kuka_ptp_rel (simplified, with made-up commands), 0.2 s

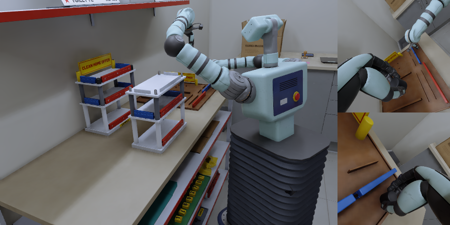R joints 87 44 -75 71 84 -102 125, 665 -221 908, -1 0 -100, 71 -70 0, 18, tips 13 22 104, 18 54 105, 3 52 105. L joints 135 73 -87 94 146 -84 33, 485 134 1252, 0 0 -100, -71 71 0, 15, tips 13 -26 104, 18 -54 105, 3 -54 105. Torso joints 211. Base. Camera -658 1049 1507, 77 -50 -40, -56 -83 -5

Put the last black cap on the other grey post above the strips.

R: PTP_REL {A1 0.00, A2 -0.02, A3 0.01, A4 -0.05, A5 -0.01, A6 0.02, A7 -0.03}
R: GRIP(17.9)
R: SET_thumb({thumb_x 0.1, thumb_y -3.6, thumb_z 0.1})
R: SET_index({index_x 0.0, index_y -1.1, index_z 0.0})
R: SET_middle({middle_x 0.0, middle_y 4.1, middle_z 0.3})
L: GRIP(0.4)
